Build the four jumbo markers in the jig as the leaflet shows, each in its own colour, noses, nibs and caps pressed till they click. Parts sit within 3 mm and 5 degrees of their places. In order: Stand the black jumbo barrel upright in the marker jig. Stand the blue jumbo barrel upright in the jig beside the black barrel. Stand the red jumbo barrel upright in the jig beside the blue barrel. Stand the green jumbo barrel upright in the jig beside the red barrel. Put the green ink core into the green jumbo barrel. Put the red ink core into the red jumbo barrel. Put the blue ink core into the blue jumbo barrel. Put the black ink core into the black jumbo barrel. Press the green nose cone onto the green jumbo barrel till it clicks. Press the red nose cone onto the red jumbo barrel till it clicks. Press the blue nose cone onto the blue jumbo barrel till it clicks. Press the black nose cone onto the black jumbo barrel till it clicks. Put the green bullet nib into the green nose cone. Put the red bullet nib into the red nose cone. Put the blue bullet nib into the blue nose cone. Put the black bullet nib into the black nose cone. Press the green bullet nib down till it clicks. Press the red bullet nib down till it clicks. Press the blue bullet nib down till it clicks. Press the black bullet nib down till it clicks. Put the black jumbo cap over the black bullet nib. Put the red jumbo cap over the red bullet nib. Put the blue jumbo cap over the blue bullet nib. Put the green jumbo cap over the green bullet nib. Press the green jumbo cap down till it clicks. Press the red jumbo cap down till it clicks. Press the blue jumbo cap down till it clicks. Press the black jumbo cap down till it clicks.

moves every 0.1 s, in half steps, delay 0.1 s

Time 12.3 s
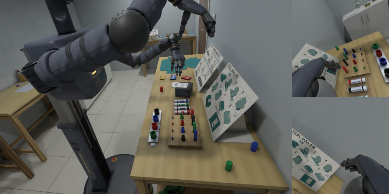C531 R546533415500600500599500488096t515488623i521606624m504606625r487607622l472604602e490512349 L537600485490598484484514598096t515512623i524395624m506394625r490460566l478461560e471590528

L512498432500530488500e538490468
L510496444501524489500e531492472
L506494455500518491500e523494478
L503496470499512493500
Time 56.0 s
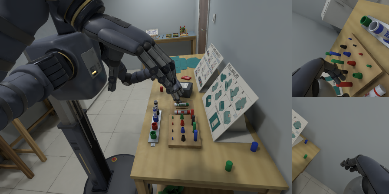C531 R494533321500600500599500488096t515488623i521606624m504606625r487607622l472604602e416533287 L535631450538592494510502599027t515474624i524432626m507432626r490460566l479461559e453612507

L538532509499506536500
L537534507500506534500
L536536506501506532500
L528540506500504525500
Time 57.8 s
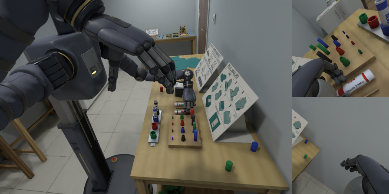C531 R494533321500600500599500488096t515488623i521606624m504606625r487607622l472604602e417533287 L547654453499600491515509598027t515474624i524432626m507432626r490460566l479461559e479601496

L499510502t500496500i500506500
Li500506500m500506500
L500502500t499496500i499502499m499501499
Lt499500500i499503499m499502499
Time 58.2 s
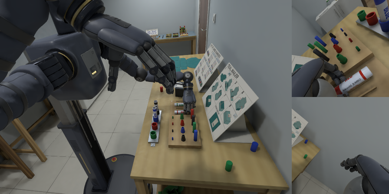C531 R494533321500600500599500488096t515488623i521606624m504606625r487607622l472604602e417533287 L547656453499600491515509598021t516472624i524436626m507436626r490460566l479461559e479602495

Lt500494498i499505498m499504498r500500499l500500499
Lt501488497i499508498m500507498r500500497l501500497
L500498500t502483495i499510497m500509497
L500488500r500500497
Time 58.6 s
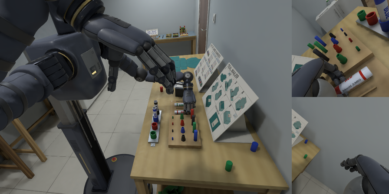C531 R494533321500600500599500488096t515488623i521606624m504606625r487607622l472604602e417533287 L547657453499600491515509598018t515471624i524437625m506437625r490460565l479461558e479602495

L499474502r500500497l501499497
L494454499500500496500
L485440494500498488500r500500497
L474446488499496477500r500500497l500500498
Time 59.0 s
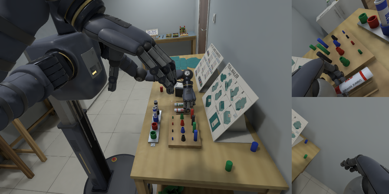C531 R494533321500600500599500488096t515488623i521606624m504606625r487607622l472604602e417533287 L546651453500600492515508599017t515471624i524438625m506438625r490460561l479460555e477602497

L466458484499496468500
L459468482499496465500r500499497l500500498
L456472481497496464500
L454476480498496462500
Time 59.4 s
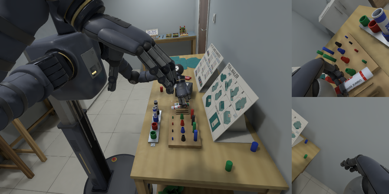C531 R494533321500600500599500488096t515488623i521606624m504606625r487607622l472604602e417533287 L541641450519598492514506599017t515471624i524438625m506438625r490460559l479460553e464609503

L455478478499496463500r499499499l500499499e418526508
L453480477499496463500e417524503
L453482477498496462500e414520503
L452486476498496462500r500498499l500499499e410514501
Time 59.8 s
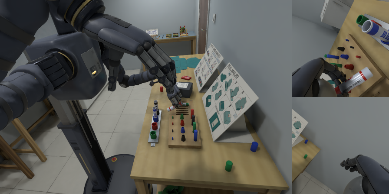C531 R494533321500600500599500488096t515488623i521606624m504606625r487607622l472604602e417533287 L532636445546588492511503599017t515471624i524438625m506438625r490459557l479460552e446615505

L452488476499496463500e409508496
L453490477499494463500e406504492
L453492477498494462500e405500490
L452492476498496462500e405494490
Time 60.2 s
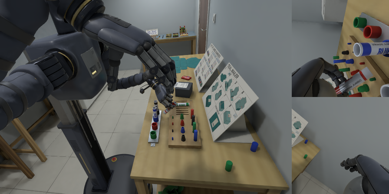C531 R494533321500600500599500488096t515488623i521606624m504606625r487607622l472604602e416532287 L521632439573569495507500600017t515471624i524438625m506438625r490457556l478458551e425617504

L452494476499496463500e408488489
L453496477499496463500e413482489
L453496474498496462500
L453498474498496462500
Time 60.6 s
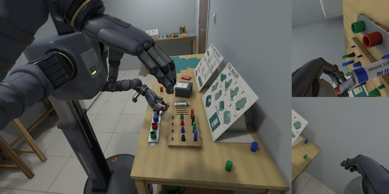C531 R494533321500600500599500488096t515488623i521606624m504606625r487607622l472604602e417533287 L511629434589545497504499600017t515471624i524438625m506438625r490457556l478458551e405615501

L453500477499496463500
L455502478499494463500
L456502476499494463500
L456504476498496470500
